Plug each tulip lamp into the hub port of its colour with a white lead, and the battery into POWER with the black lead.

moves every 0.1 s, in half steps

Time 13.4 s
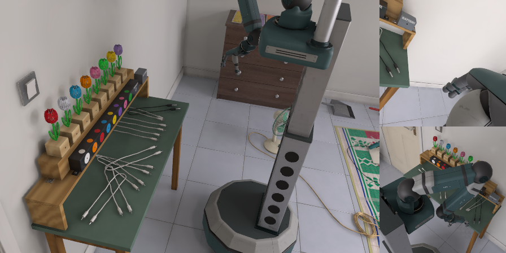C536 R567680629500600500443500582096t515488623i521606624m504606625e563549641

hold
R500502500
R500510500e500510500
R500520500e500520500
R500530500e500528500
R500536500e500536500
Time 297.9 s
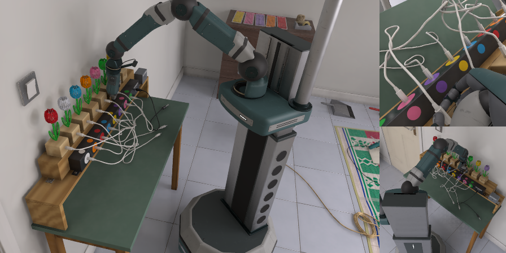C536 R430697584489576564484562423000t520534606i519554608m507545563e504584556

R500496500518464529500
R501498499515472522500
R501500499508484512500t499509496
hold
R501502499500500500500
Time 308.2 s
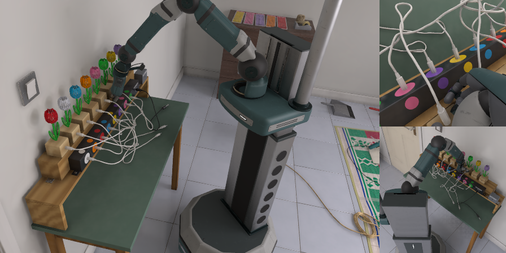C536 R429696584468567567484566426022t516522607i517573608m506544574e508578555

R510490499
R526480498499504501500
R557474500497512503500
R585472501496518504500
R605480505494526505500
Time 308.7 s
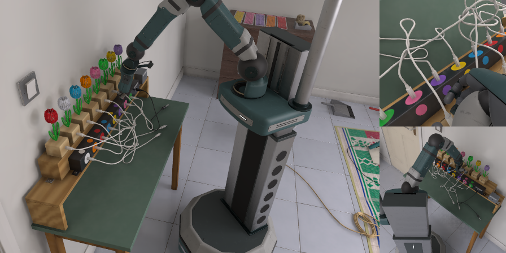C536 R441691584472568568477564426021t516522606i517572608m506544574e516569554

R616490508493532507500
R618498514491536508500
R616504524490542509500
R610510543488554511500
R597516568487564515500
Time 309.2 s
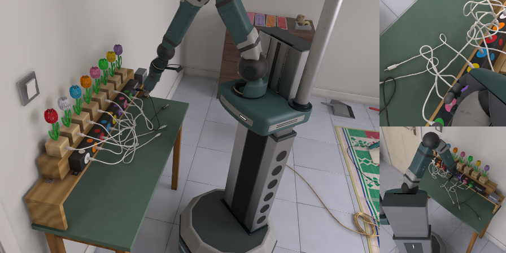C536 R473691590492572569445554437021t516522606i517572608m506544574e531559557

R578522591486572518500
R557524607485576519500
R538528619486574521500
R522530626488572522500
R517536625488568522500
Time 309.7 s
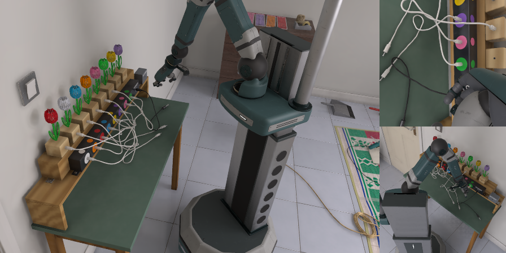C536 R488698617521582552407534484021t516522606i517572608m506544574e532564572

R513544621489564524500
R512560611490560525500
R511574598493554525500
R508594574493546522500
R505608550495536521500
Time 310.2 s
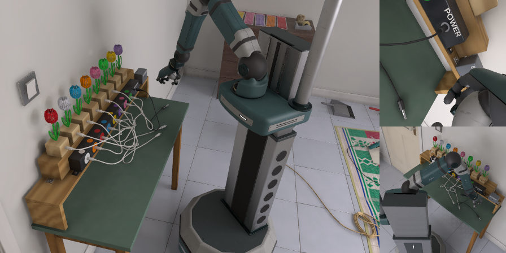C536 R490716643525592530407514534021t516522606i517572608m506544574e528582593

R499618531496530520500
R489620521496524517500
R478612515495518515500
R474600510497516514500
R476572506499510511500
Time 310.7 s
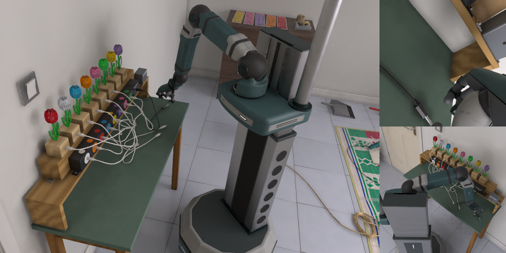C536 R487747649516597520416503554021t516522606i517572608m506544574e521610604

R481544503500506508500
R489520499
R494506500
hold
hold
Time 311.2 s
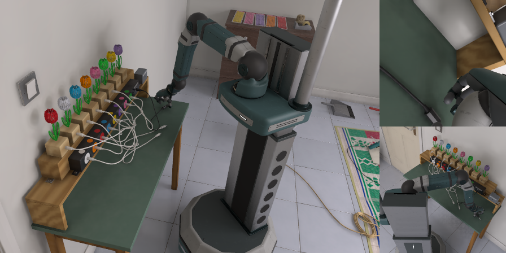C536 R484753649513597519418500557021t516522606i517572608m506544574e520617605

R497504497499500501500t501504500i501495500
R493510495497502503500
R494516497t501504500i501495500
R497518497499502501500i500495500
R499522499t500502500i500495500
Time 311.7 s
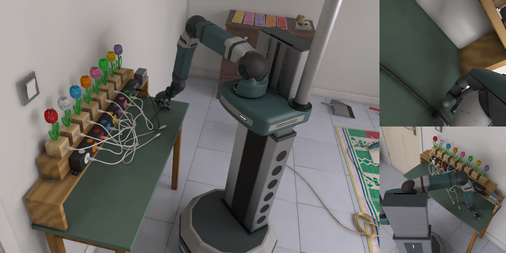C536 R483756648512598517419500558013t517526607i517565608m506544574e519619605

R499520499t500502500i500495500
R500512500t500503500i501495500
Rt500503500i500495500
Rt500504500i500496501
Rt500504500i500496501
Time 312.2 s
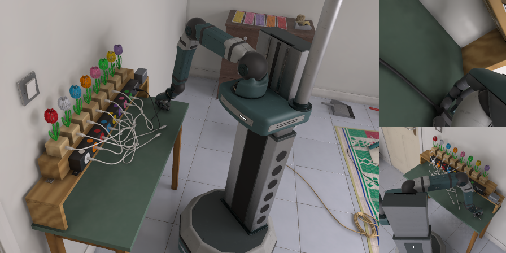C536 R483758649512598518419499558005t517531607i518559608m506544574e519622605

R501502499499500499500t500504500i500495501
R501504499500498497500t500500499i500499499
R501504499506488495500t501501498i501498498m500500498
R502504496516478491500t501502498i501498498m500500497
R500502494528464486500t501504498i501497499m500500497
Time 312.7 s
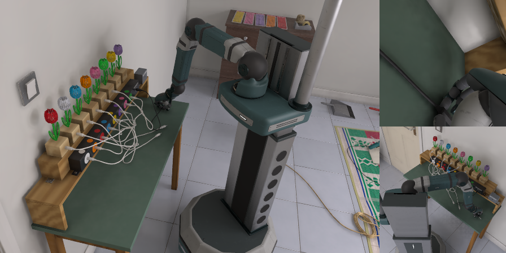C536 R483758649514595527412499548003t518532606i519557607m506544572e518622605

R500502494538454482500t500503499m500500497
R499502496543454482500m500500497
R500504494546460485500t500501499m500500497
R502504496539470489500m500500497
R503504497529480493500
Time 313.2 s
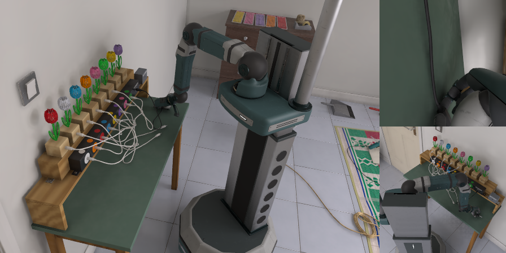C536 R482757649509576564401499515002t518533605i519558607m506544568e516627604

R501504499516490497500i500496499m500500497
R501504499506496497500
hold
hold
hold
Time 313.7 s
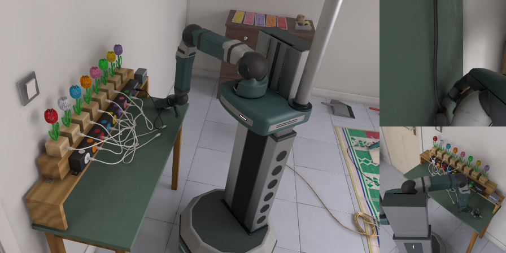C536 R482757649508573568401500512002t518533605i518558607m506544565e516629603

R499490501500498497500t500502499i501495498m500501499
R496474504503494492500t500505498i501493496
R480456513507482478500
R467444517507470464500t500502499i501495497m500500499
R464440520508462455500i501495498
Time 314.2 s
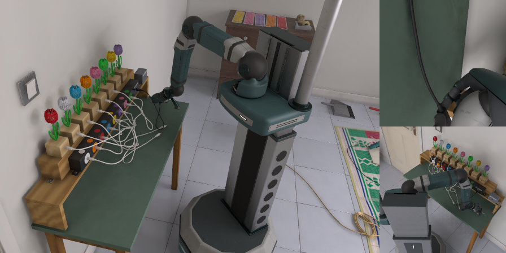C536 R477747652510568573402520495003t518534606i518558608m506545564e515619602

R471442521509458451500i501494497
R482446519509456454500t499503498
R491448517508454455500t500504498i502493496
R498450513506454454500t500505497i502492495
R504452513503452456500t500506497i502491495m500501499
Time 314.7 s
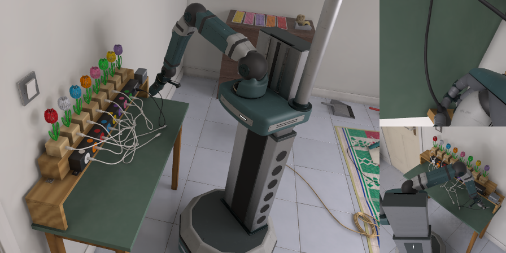C536 R474732657504558582430560461002t518534606i519558608m507545563e516605598

R505452514503452459500
R502450514502452460500
R497450514500452465500
R489452515499456469500
R485464511497468479500
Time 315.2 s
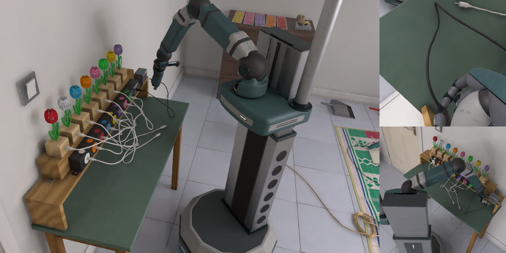C536 R472719660486558580475576440003t518534606i520557608m506546563e519596596

R485476508499480487500t500503499i500493497
R493488504500490494500t499500500i500495498
R499496501
R500500500500500500500m500499501
Rt500502499
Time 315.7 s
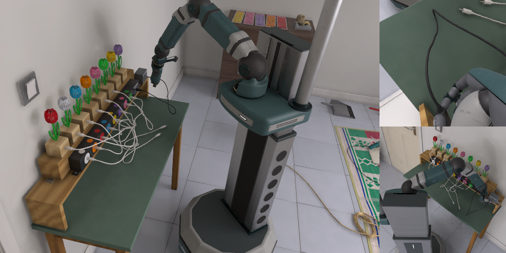C536 R470717661483560579482577438003t518533607i519557608m506545563e519595595

hold
hold
hold
hold
R496500498
R493500495500498500500
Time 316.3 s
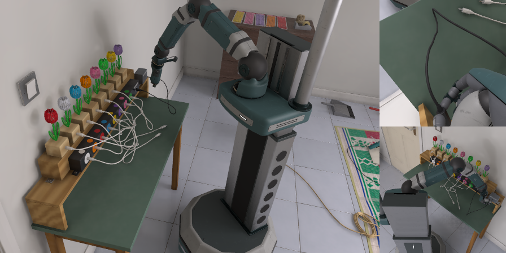C536 R470717660483559579482577438003t518533607i519557608m507545563e519595595

R490500495
R490500498500498500500
R494500500
hold
hold
R500498500
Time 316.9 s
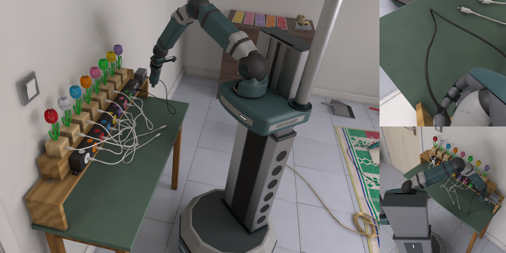C536 R468717660482559578483577438003t518533607i519557608m507545563e518596595

R499498499
R496498501
R493500504500498500500
R493500504504492499500
R495500507507486499500
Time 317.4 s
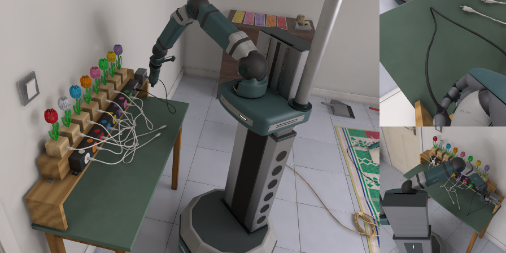C536 R466716661479558579486578439003t518533607i519557608m507545563e518596595

R500498508509482498500
R501500507509480498500
R498500504507488499500
R496500501
R493500501499502501500
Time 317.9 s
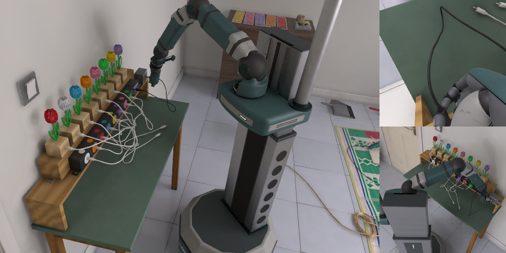C536 R465716662471554579493581442003t518533607i519557608m507545563e518596595

R493500501497502500500
R494500500
hold
hold
hold
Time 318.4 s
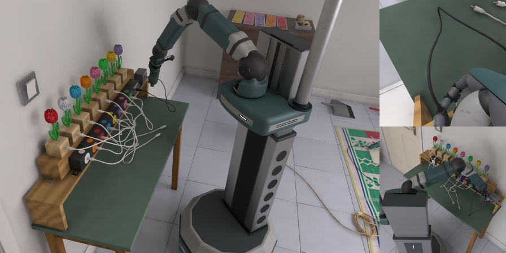C536 R465716662472555579493581441003t518533607i519557608m507545563e518597595

R500500503t500504498i501494496
Rt500506497i501492495
R497500503
R493500501t500508497i502490495
R489498502t500509496i502489494m500500499
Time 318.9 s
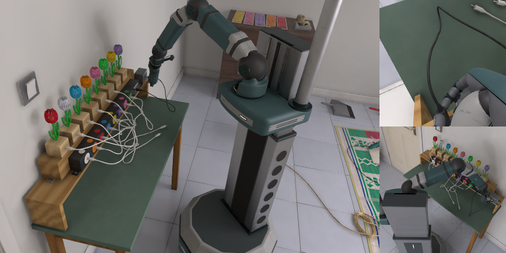C536 R464716662472555579493581441002t518533606i519557608m507545563e518597595

R487498504t500510495i502488493
R488500505t500512494i502486491
Rt500514493i503485490
Rt500516492i502483488
Rt501517491i503482487
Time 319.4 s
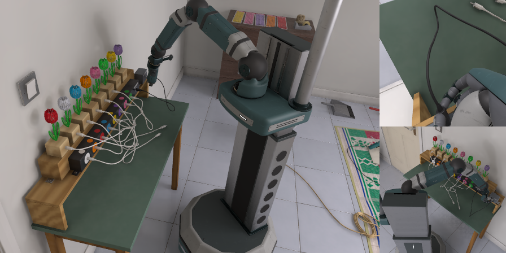C536 R463716663472555579493580441002t518534606i519557608m507545563e517598595

Ri503482487
Rt502523486i505477482
Rt503527482i506474478
Ri506474477
R491498502
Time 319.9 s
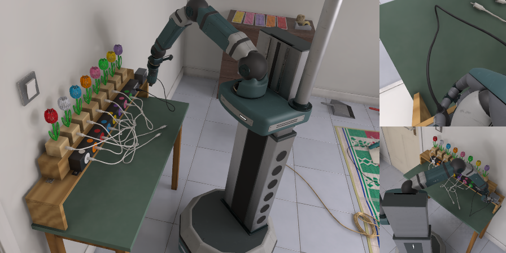C536 R463717663472555579493580441002t518534606i519557608m507545563e517598595

R486498502500498500500t503527481
R480498505
R476496509501498501500
R471494510501498501500
R473496509t501526483i507473476
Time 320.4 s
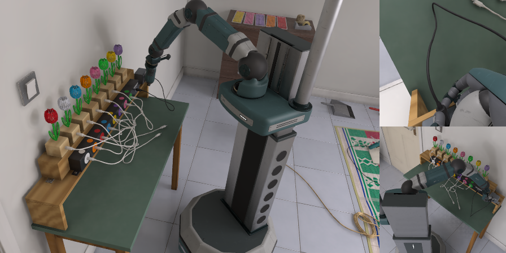C536 R459717664471556578494580441001t520535605i519557608m507545563e516600595

R481496506
Rt501527481i506473478
hold
hold
hold
hold
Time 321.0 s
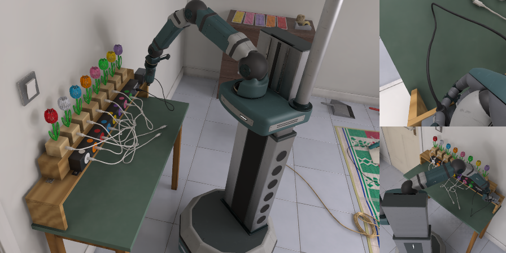C536 R459717664471556578494580441001t520535606i519557608m507545563e516601595

R493496504
R499496501
R501496501
R503498500
R503498500
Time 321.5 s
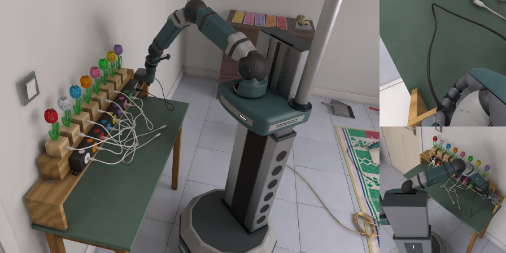C536 R459716664471555578494581441001t520535606i518558609m507545563e516600595

R503498500500502500500
hold
hold
Rt502520487i505478484
Rt501507496i502491495
Rt500499500i500501500
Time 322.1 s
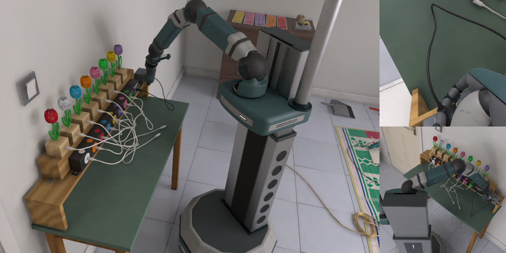C536 R459716664471555578494580441000t519536606i518558609m507545563e516600595

Rt500497500i500503500
Rt500495501i499504499
Rt498486501i498513498m500499505
Ri498513498m500498507
R499500499t499494500i499507499m500499509
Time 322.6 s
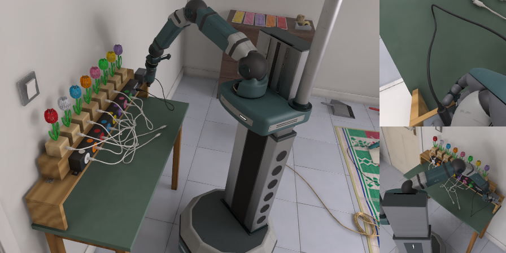C536 R460716664471555578493580441019t517523607i517570608m507543567e516600595

Rm500500506
Rm500501504
Ri500499500m500501502
hold
R501498499m500500501
